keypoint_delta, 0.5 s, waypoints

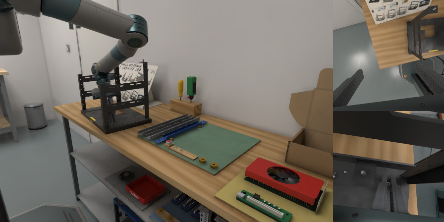R -268 370 990, 25 91 -34, -80 0 -60, 8. L -569 -87 1413, 0 100 0, 63 0 -78, 128. Base. Camera 1219, 0 31 95, 100 0 0

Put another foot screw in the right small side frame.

R500509500494500496506500506 L500500500500500500500500500 B500500500
